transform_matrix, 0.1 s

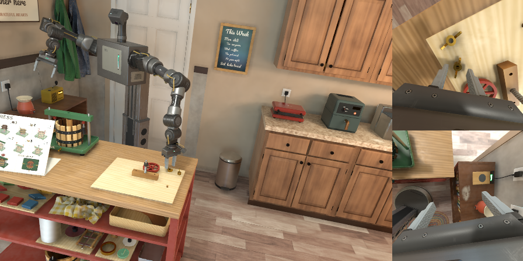R 446 -340 387, 33 -7 -94, 61 -75 27, 110. L 242 727 51, 0 0 -100, 99 -13 0, 44. Base. Camera 1378 1687 908, -75 -54 -38, -62 78 13
right matrix: 0.723 0.605 0.333 0.446 0.660 -0.748 -0.073 -0.340 0.205 0.272 -0.940 0.387; gripper: 0.110
left matrix: 0.128 0.992 -0.005 0.242 0.992 -0.128 0.002 0.727 0.002 -0.005 -1.000 0.051; gripper: 0.044
base: 0.000 0.000 0.000

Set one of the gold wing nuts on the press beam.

right matrix: 0.723 0.606 0.333 0.446 0.660 -0.748 -0.073 -0.340 0.205 0.272 -0.940 0.387
left matrix: 0.128 0.992 -0.003 0.243 0.992 -0.128 0.003 0.727 0.002 -0.003 -1.000 0.045
